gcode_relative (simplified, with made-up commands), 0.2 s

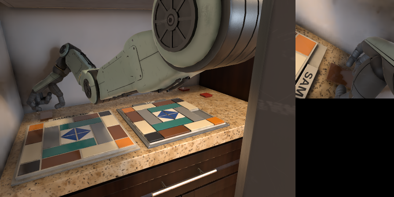R 765 272 34, -2 0 -100, 11 99 0, 31, tips 22 21 131, 22 91 133, 8 53 89, -13 48 80. Base. Camera -129 171 341, 88 -36 -32, -39 -92 -3

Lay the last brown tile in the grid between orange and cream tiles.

G91 G1 X9.1 Y10.6 Z-4.7 A-0.1 B-0.4 C2.0 S31.4
